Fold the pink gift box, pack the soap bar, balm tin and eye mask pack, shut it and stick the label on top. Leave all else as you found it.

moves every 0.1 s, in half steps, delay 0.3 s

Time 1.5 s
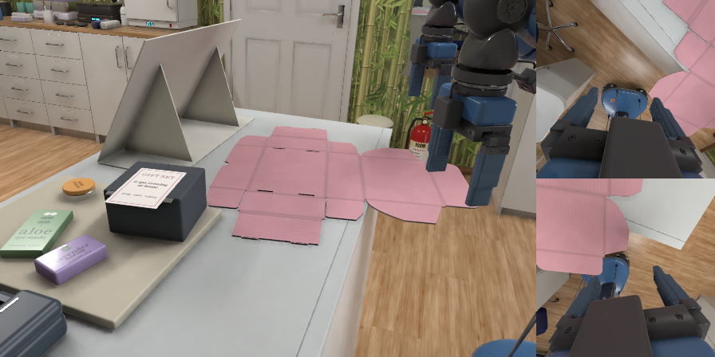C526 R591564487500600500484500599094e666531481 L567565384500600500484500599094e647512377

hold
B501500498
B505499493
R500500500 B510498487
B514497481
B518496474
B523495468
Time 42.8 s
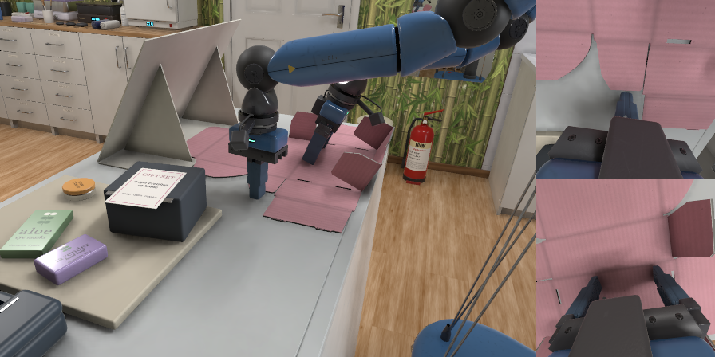C526 R529592476467594512535500594094e623522489 L498594428500600500588500452000e571510411

L499502512510500525500
L499502512515500532500
L501500513515498530500
L503500513515486516500
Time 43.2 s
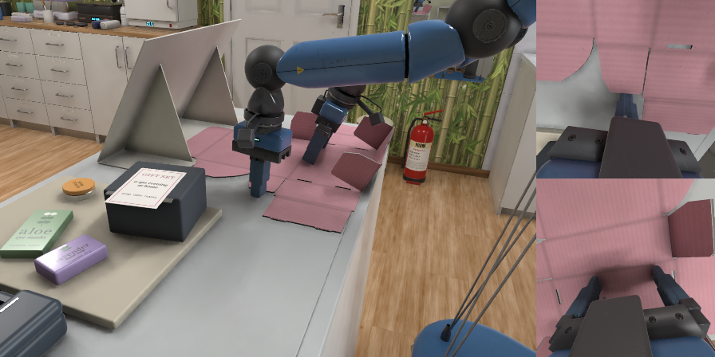C526 R529592476467594512535500594094e624522489 L498594429492600501588508452000e575514411

L505504514514476501500
L506504516526476488500
L506500516540482481500
L506490518543492477500
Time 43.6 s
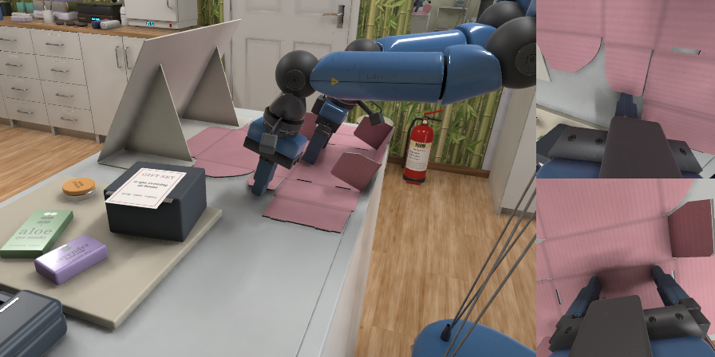C526 R529592476467594512535500594094e624522489 L498593429473596509588528461000e590523407

L507482520537502476500
L508478527519510474500
L507476531500514473500
L506476534491518471500
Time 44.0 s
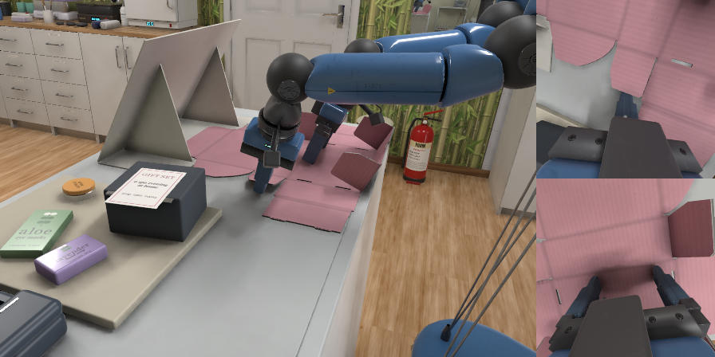C526 R529592476467594512535500594094e624522489 L499590429483594530594525478000e588522403

L508480537488518472500
L510482544494512482500
L513486550
L516496553
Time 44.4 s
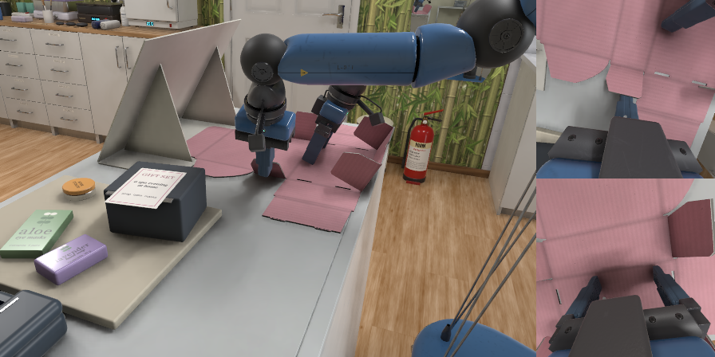C526 R529592476467594512535500594094e623522489 L501584436505595531595506468000e577516405

L517508556
L516522553
L511532548
L507544539
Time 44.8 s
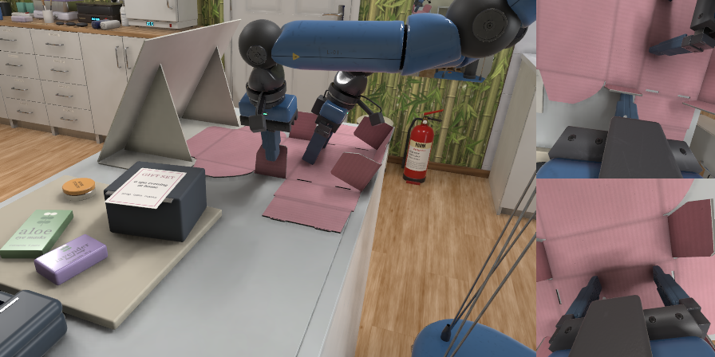C526 R529592476467594512535500594094e623522489 L506582448510595529594501465000e576514412

L506546528
L503532515
L497514505
hold
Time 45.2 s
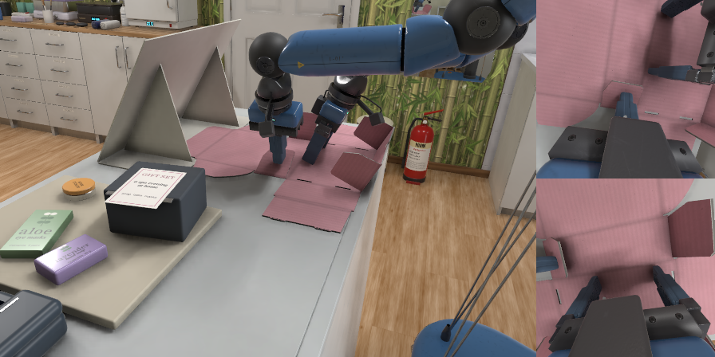C526 R529592476467594512535500594094e623522489 L509589456511595529594500465000e576513415

L494500501500500500520
L492484498
L490468498499500498540
L491460496
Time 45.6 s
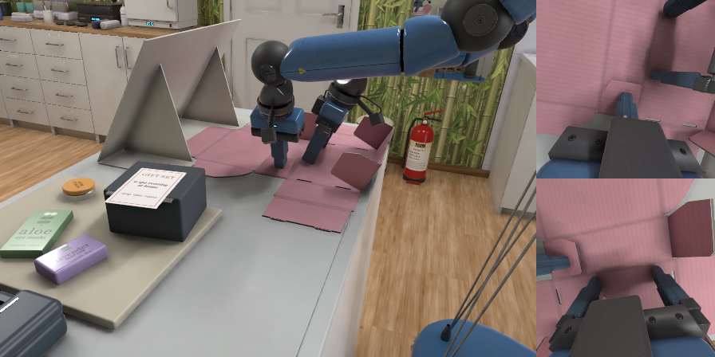C526 R529592476467594512535500594094e623522489 L509590457510595529594501465000e575513416

L491458496500500500540
L489460493498500501537
L485462492491500502540
L481468485480500505528
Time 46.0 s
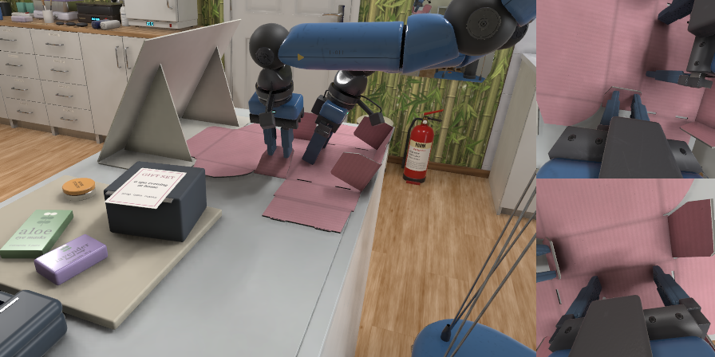C526 R529592476467594512535500594094e623522489 L509581456510595529594500465038e577514415

L479474476471500509527
L475486469466500512500
L473502467469500511500
L483530477480500505500
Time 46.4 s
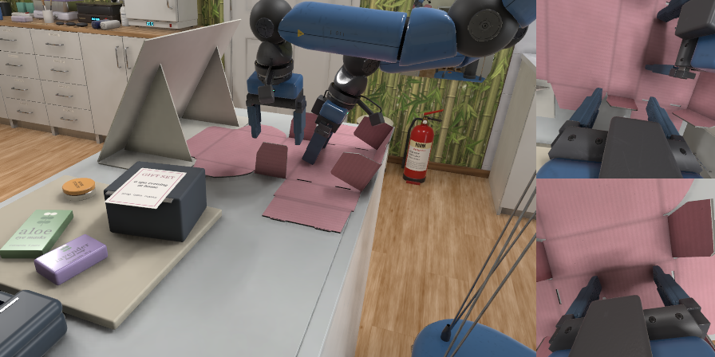C526 R529592476467594512535500594094e623522489 L507574453507598519594500465087e577514416

L496554491491500502500
L503566495
L505562497
L510536494
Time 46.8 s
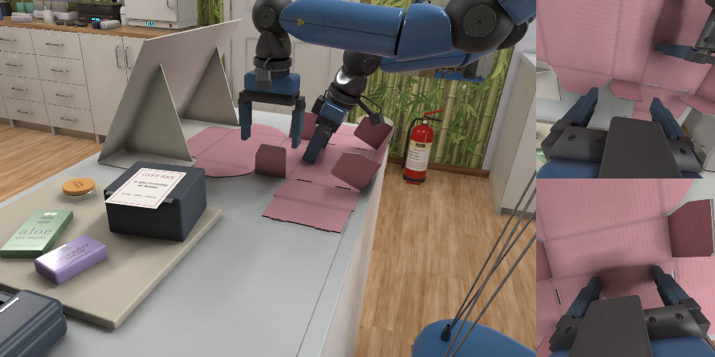C526 R529592476467594512535500594094e623522489 L504576448500600500594500465093e577513418

L516510494
L514496493500500498500
L512492495499500494500
L512490493498500491500
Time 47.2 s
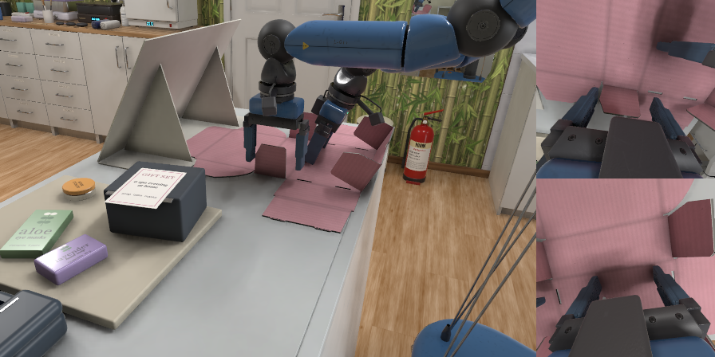C526 R529592476467594512535500594094e623522489 L507586446500600500594500465094e580516417

L514490491496500491500
L518490492496500491500
L521492491496500491500
L523492489497500489500
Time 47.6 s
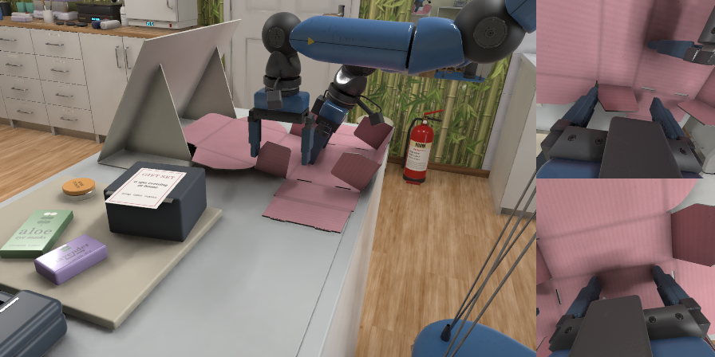C526 R529592476467594512535500594094e623522489 L509582446502600500594498465094e581517417

L528490488497500487500
L532492487495500486500
L537494484495500486500
L541496483495502486500
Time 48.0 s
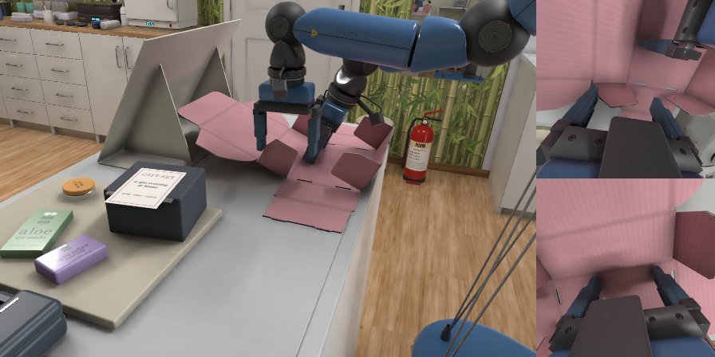C526 R529592476467594512535500594094e623522489 L513577444505600498594494465094e583518416

L542500481495502486500
L544506482495500486500
L544512482
L539518483495500486500
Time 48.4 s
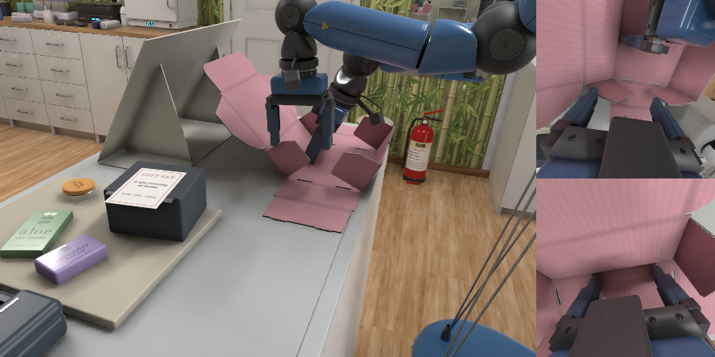C526 R529592476467594512535500594094e623522489 L520573441510599496593490465094e588521414

L532520485495500486500
L526520488
L521522489498500493484
L508522494500500498500
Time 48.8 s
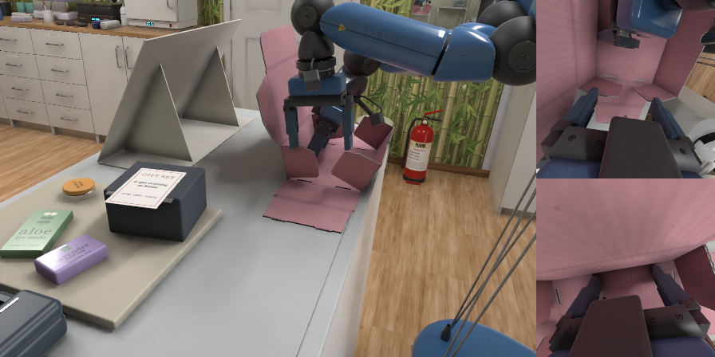C526 R529592476467594512535500594094e623522489 L528573438513599495593486465093e592524413

L496522499501500502472
L489522502501500502500
L489524502500500502462
L492524500501500504500
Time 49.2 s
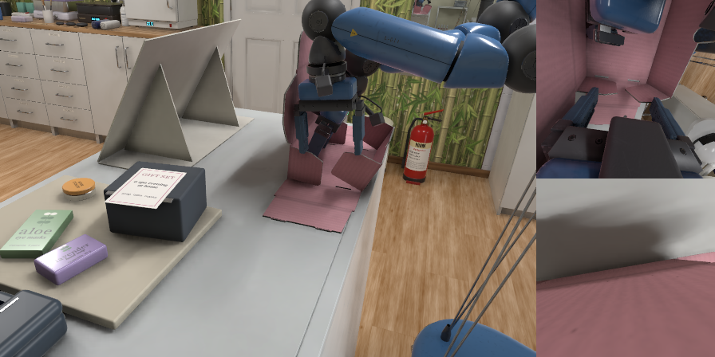C526 R529592476467593512535500594094e623522489 L532575437512599496593487465093e597526411

L500524498504500507478
L503524497506500510500
L501522496505500512500
L501526496502500507500
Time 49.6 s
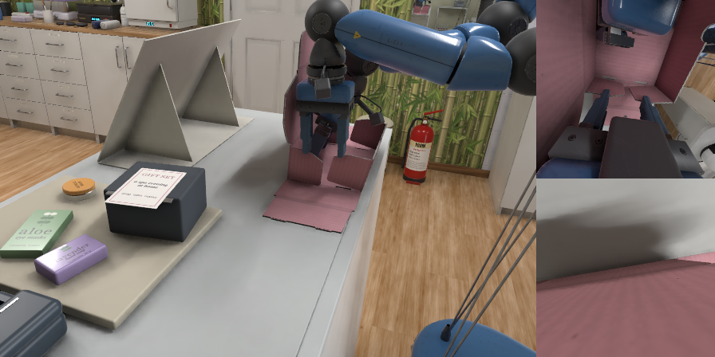C526 R529592476467594512535500594094e624522489 L529576438504600498593495464049e599527410

L503530497
hold
L505530497
hold
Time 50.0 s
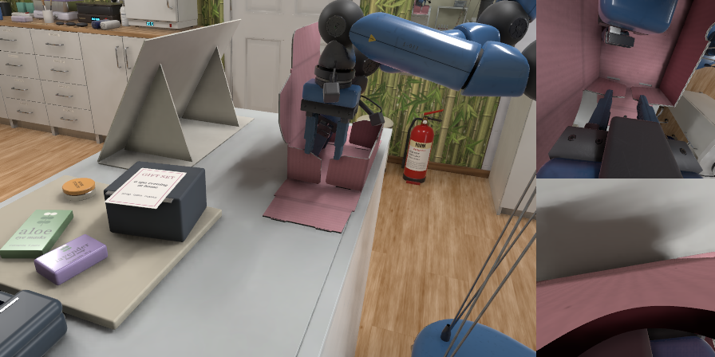C526 R529592476467594512535500594094e623522489 L528577438495600502593505465045e604529408

hold
R517490496499500498480 L503530497499500496497
R536450488499500498460 L502532499499500496494
R537412484 L502532499
R543408492499498496460 L500530498
R550426516498498489460
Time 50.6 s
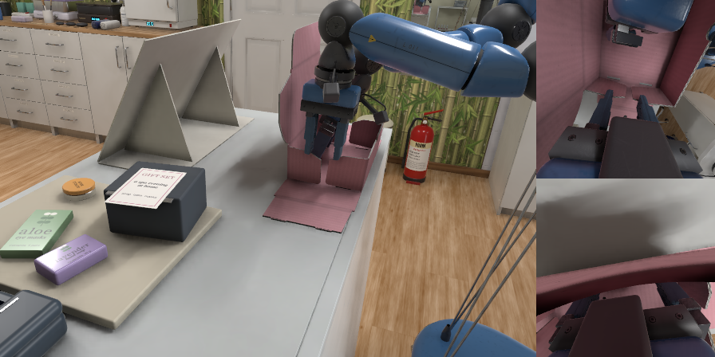C526 R532590476468594512535500594094e626523489 L528577438495600502593505465044e604529408

R556446542496496485460 L500530500
R556472567494494482466
R554494583496494483466
R555504589496494483500
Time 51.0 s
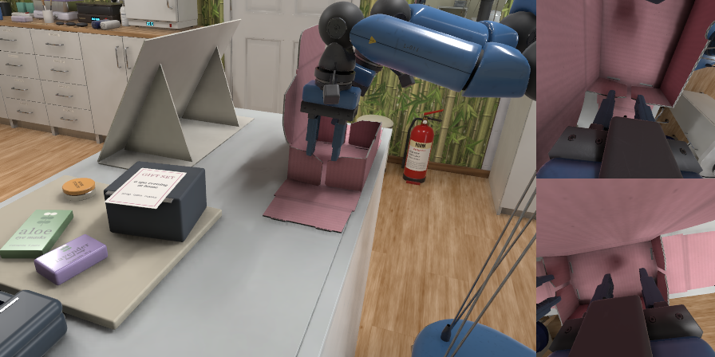C526 R545570478473596510534500594034e636528492 L528577438495600502593505465037e604529408

R554504591496494483500
R545510593496494485500
R536518597496494485500
R524528598496494483500
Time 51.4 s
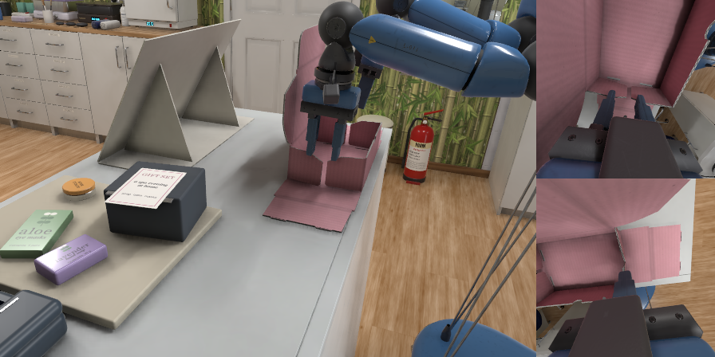C526 R558569497484599505529500596000e644530498 L528577438495600502593505465037e604529408

R511534599496496483500
R505542598497496485500
R503552589498496489500
R499572564499498494500
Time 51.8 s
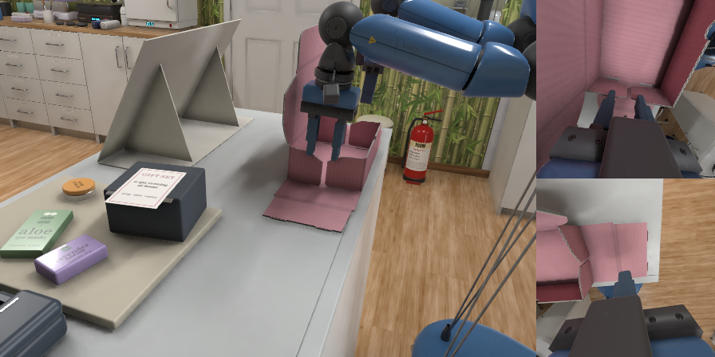C526 R564574518495600501526500597000e644530504 L528577438495600502593505465037e604529408

R495584536
R494558515
R495522503
hold
